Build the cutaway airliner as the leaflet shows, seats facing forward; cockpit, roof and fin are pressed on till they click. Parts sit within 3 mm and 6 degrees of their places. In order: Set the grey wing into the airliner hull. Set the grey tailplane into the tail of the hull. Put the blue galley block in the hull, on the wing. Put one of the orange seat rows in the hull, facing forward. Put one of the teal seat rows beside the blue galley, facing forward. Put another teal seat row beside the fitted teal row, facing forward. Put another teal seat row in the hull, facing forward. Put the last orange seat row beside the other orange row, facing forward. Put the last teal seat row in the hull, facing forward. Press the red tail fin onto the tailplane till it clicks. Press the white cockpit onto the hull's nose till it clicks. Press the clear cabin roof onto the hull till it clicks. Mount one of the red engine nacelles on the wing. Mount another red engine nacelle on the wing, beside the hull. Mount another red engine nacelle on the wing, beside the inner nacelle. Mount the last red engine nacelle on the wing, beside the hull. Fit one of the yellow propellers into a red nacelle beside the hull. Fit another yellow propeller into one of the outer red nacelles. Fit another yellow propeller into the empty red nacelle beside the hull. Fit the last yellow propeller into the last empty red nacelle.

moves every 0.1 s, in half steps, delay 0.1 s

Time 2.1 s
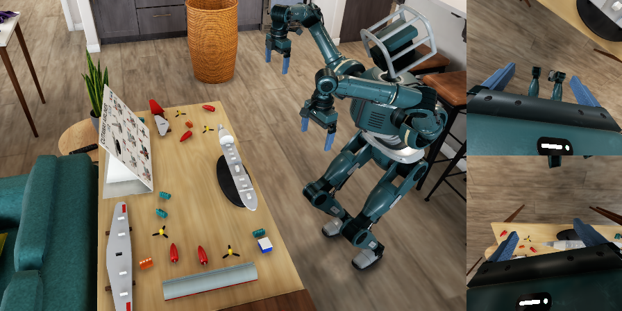C540 R543683610499600500550500413110e583650670 L569694503499600500450500587110e643655500

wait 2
R500500504500502500500
R498498510498508501500
R496498518496512502500
R495498525496516502500
R496498531495522503500
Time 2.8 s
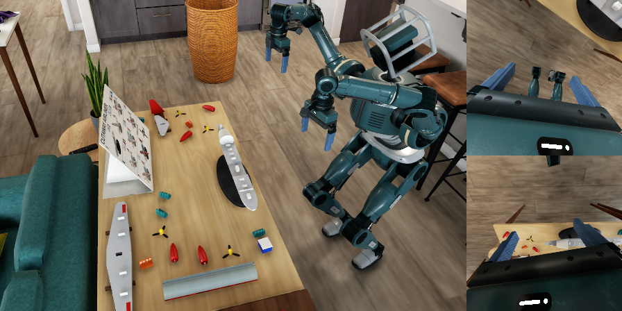C540 R543682612499600498545499410110e584650672 L569694503499600500450500587110e643655500

R494498537493526504500e519506533
R492500542492530502500e523508536
R493502548490534503500e523514540
R494504550489538501500e523522546
R496508554487542500500e524526551
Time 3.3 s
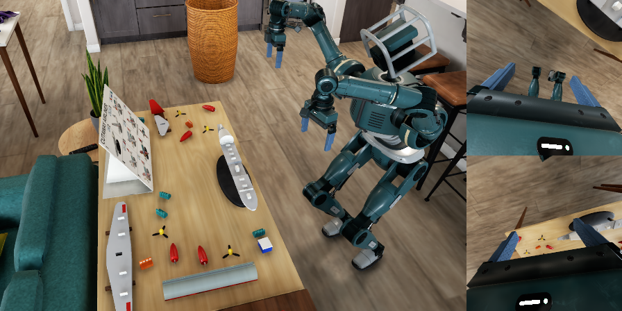C540 R541682623495600492519493402110e588653681 L569694503499600500450500586110e643655500

R496512554486542498500e524530551
R496518554483544497500e523538554
R497524551481546494500e523544554
R499530547478548493500e521550554
R502534539478546491500
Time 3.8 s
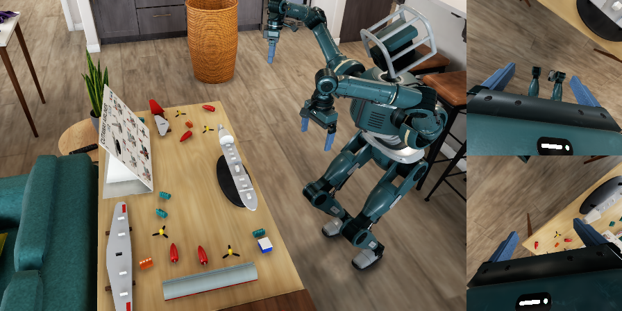C540 R540686636492598481484480404110e594662695 L569694503499600500450500587110e643655500

R502540530478546487500
R501544520476544483500
R502548508475542481500
R506548495476540479500
R505548479477536476500e488572522
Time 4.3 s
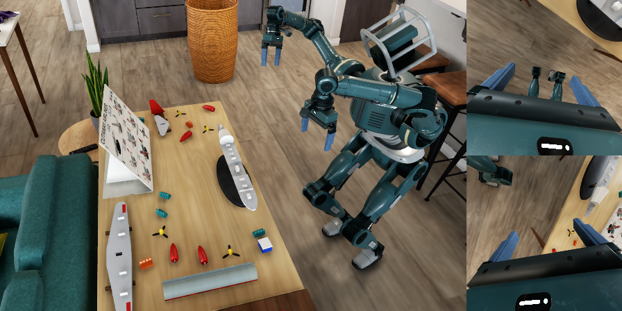C540 R540698643493592461441465427110e596679707 L569694503499600500450500587110e643655500

R508546467477532476500e477574512
R508542458478528475500e471574506
R509538451481526471500e465566497
R507534447485522470500e459558489
R505530448490518471500e453548483
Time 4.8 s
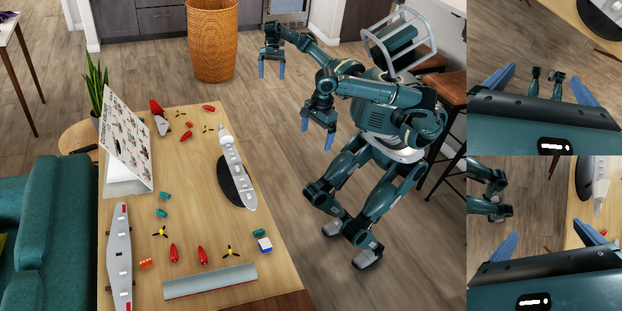C540 R542709632501583444417470454110e590698709 L569694503499600500450500587110e643655500

R504526451494516471500
R502522452499514471500e452534473
R499522453503510474500e453522470 Le501498497
R499520453506510477500e454510467 Le501502497
R499516453511510477500e455500464 Le499506498
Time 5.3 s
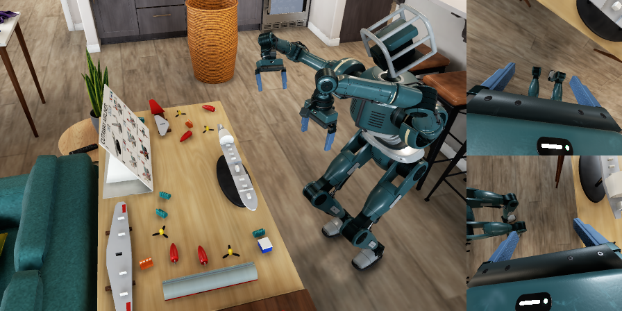C540 R543716620514580442407491465110e579708703 L569694503499600500450500587110e643654500

R500514455516510478500e456492462 Le502504499
R500510460518510482500e460486462
R502508463520510486500e465478462
R501508466521512489500e468472463
R499506471523514493500e474466466
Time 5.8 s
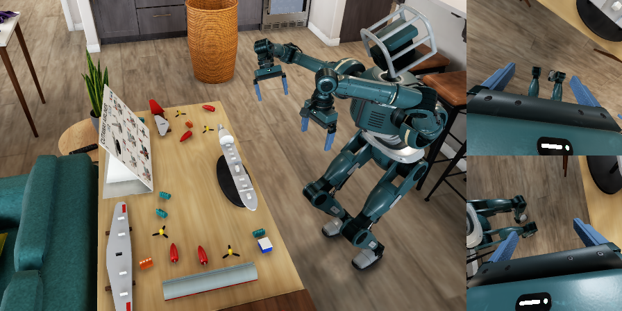C540 R543719609523585452404512474110e567705693 L569694503499600500450500587110e643655500

R499504476525514496500e479458468
R497500481526516498500e481456467
R494498488527518500500e487452471
R491496491526520503500e494448474
R489494496525520505500e497450477
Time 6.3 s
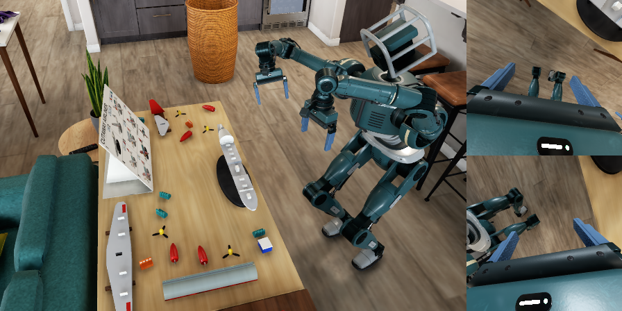C540 R542719604520593470402519492110e562695685 L569694503499600500450500586110e642655500

R489492501523520506500e501454479
R488492506522520507500e504456482
R487490509520520508500e508456485
R486488512520520508500e509458487
R487488513517520507500e510462488
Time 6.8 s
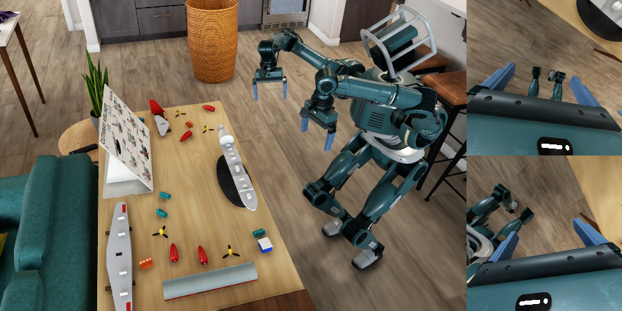C540 R539717605510598486402512513110e562682679 L569694503499600500450500586110e642655500

R487488513515518508500e512466492
R489488514513516509500e512470494
R491488513511516508500e511474495
R493490513508514507500e512478496
R492492511506510504500e509482495
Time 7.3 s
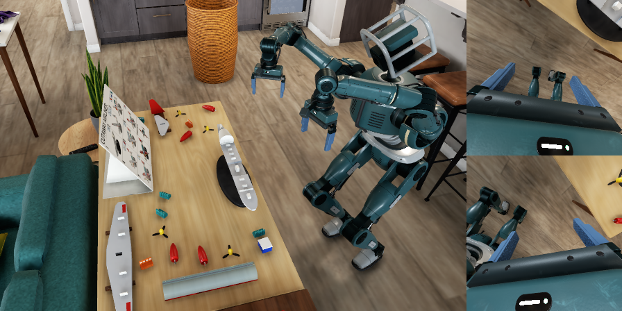C540 R536714608502600497405503530110e565674677 L569694503499600500450500587110e642655500

R495494507506506504500
R496496504504504503500
R499498503
R498500501500502500500
R500500500
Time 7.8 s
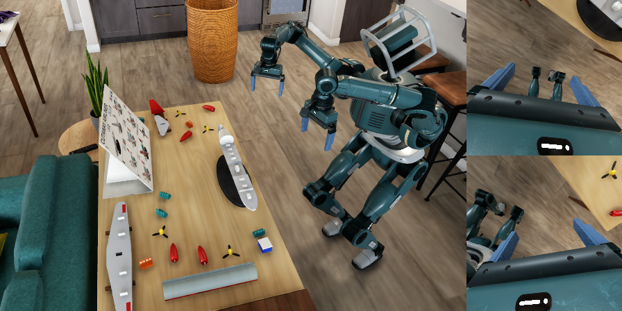C540 R535713610500600500406500534110e567671676 L569694503499600500450500586110e642655500

hold
hold
R500494500 L500496500
R500482500e502480499 L500482500e502480504
R500466500e502462499 L500464500e502462504
R500454500e500454500 L500454500e501452502
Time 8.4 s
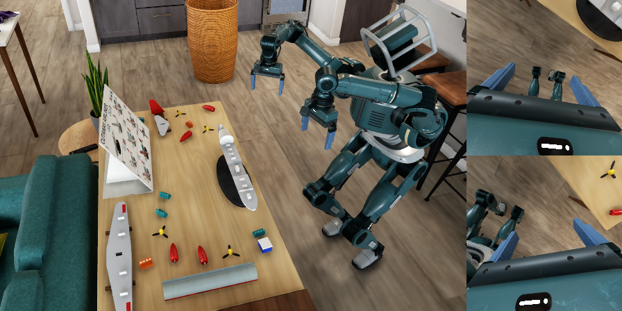C540 R535710610500600500406500535110e567670676 L569692503499600500450500586110e642654500

R502456499e500456500 L500458500e499456498
R500468500e498464501 L500468500e501462497
R500486500e500480500
L500498500
hold
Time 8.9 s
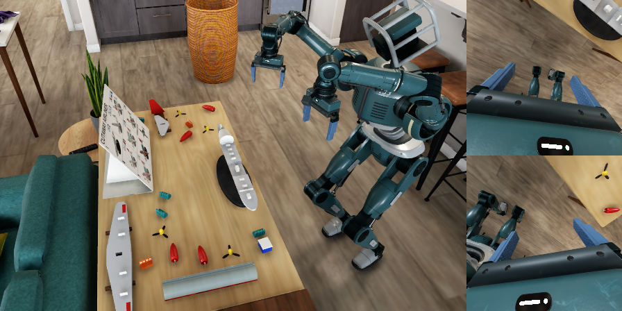C540 R535702610500600500406500535110e567660677 L569684503499600500450500587110e643644500

hold
hold
R500498500 B502500501
B508500506
B517500512
B527500519
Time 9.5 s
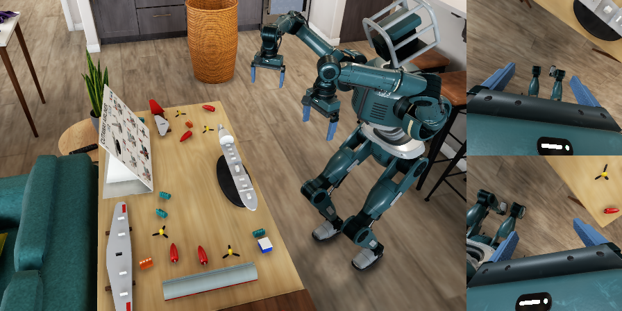C540 R534702609500600500406500534110e566660675 L569684502499600500449500586110e642644500

B537500524
B545500530
B552500535
B558500540
B563501543
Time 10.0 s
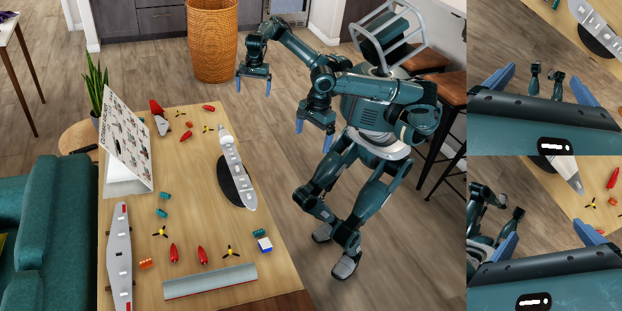C540 R517702586500600500403500525110e542660656 L561684484499600500442500581110e635644488

B567501546
B571502548
B573502550
B574502550
B573501550
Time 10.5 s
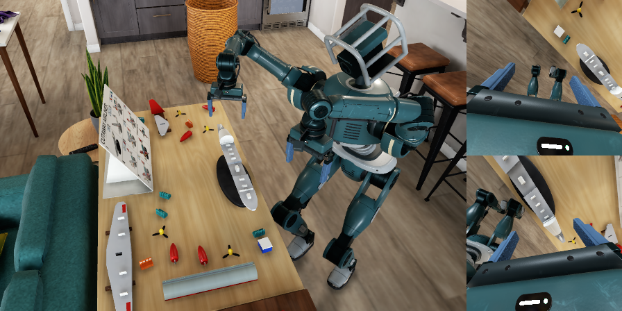C540 R494702548500600500401500511110e505660616 L553684453499600500430500572110e624644465

B570501548
B567501546
B563501543
B557501539
L501498502 B551501535
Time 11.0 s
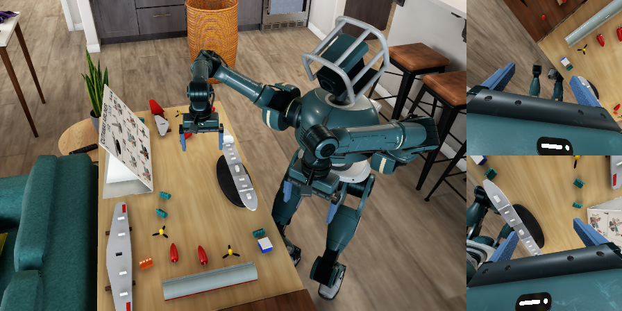C540 R473702495500600500400500492110e474660569 L549684412500600500418500557110e617644441

B543501529
B534500523
B526500518
B517499512
hold
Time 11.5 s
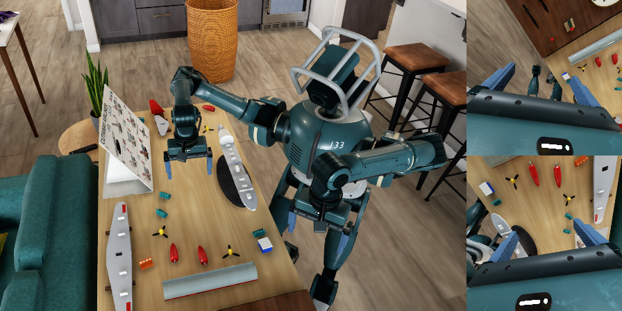C540 R466702466500600500402500482110e459660538 L550684392500600500413500549110e614645426

hold
hold
hold
hold
hold
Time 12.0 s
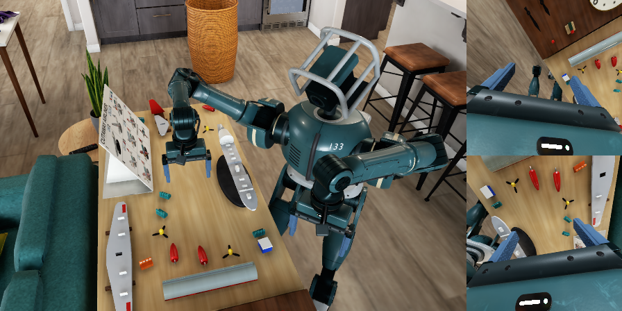C540 R466702463500600500402500481110e458660536 L550684389500600500412500548110e614644425

hold
R485514496500500500486
R469530491
R449548488500498500500
R435560486
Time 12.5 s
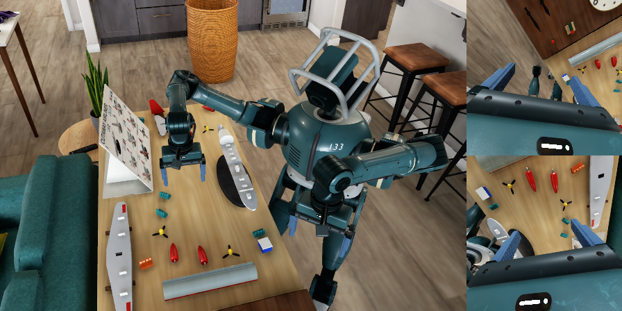C540 R461706461500600500402500481097e457662536 L550684389500600500412500548110e614644425

R424570482500498500500
R419574481
R419576481500498500500
R419574481e486540476
R420574480498498501500e487540471
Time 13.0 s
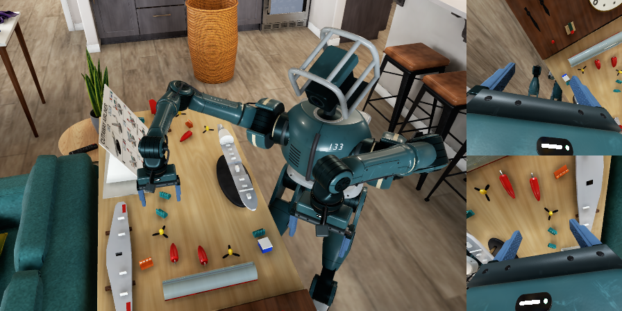C540 R442724457500600501402500479096e454670532 L550684389500600500412500548110e614644425

R418576479498498501500e492536466
R418576479e496532457
R420574480498498501500e499532453
R420574480
R420574480498498501500
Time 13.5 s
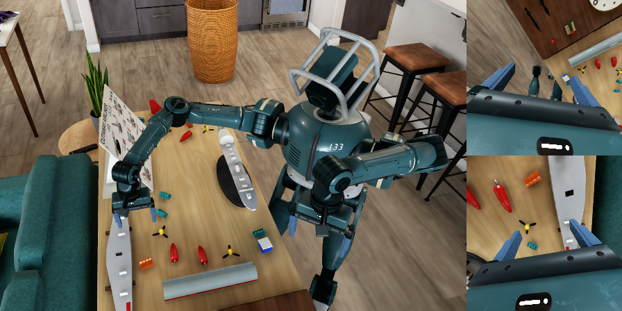C540 R420744453500600500403500477096e452679521 L550684389500600500412500548110e614645425

R429564480
R442554482498498501500
R460536487
R475522490
R486512494
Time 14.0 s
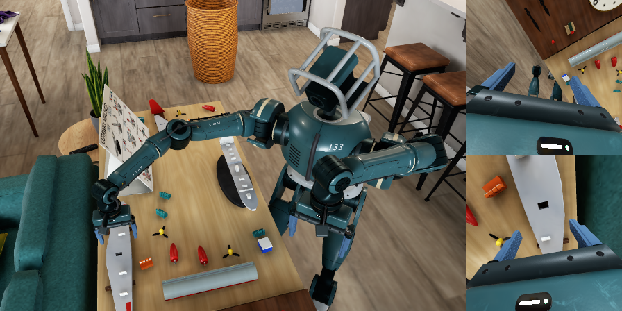C540 R405758449500600500403500476096e454691506 L550684389500600500412500548110e614645425

R494506496500498500500
hold
hold
hold
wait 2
R500506504
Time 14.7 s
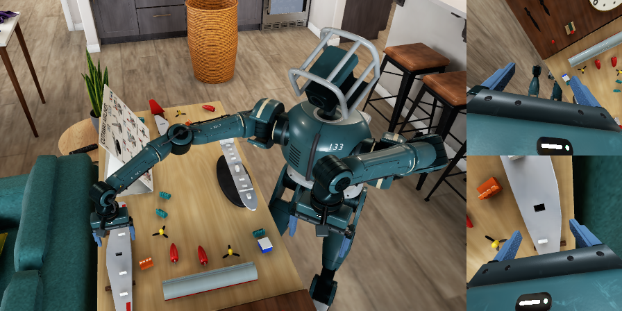C540 R404759449500600500403500475096e456694502 L550684389500600500412500548110e614645425

R500512509
R500522509501500502500
R499526503
R498526501
R500524500
